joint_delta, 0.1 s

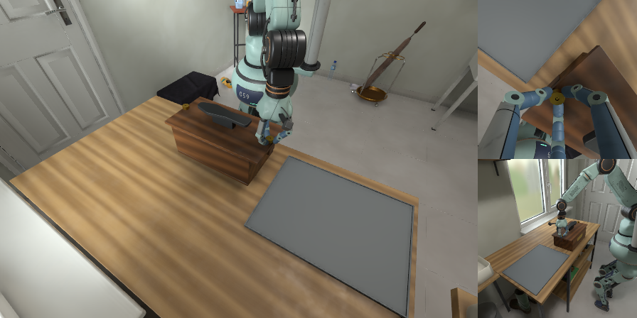R joints -33 28 102 -7 44 114, 403 271 142, 0 -1 -100, 25 -97 1, 18, tips 0 -17 145, 15 7 145, -14 10 145. Torso joints 268. Base. Camera 864 450 561, -59 -36 -72, -54 84 1

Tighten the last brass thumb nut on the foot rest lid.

R501501497502503532485t500517491i478490486m519483486
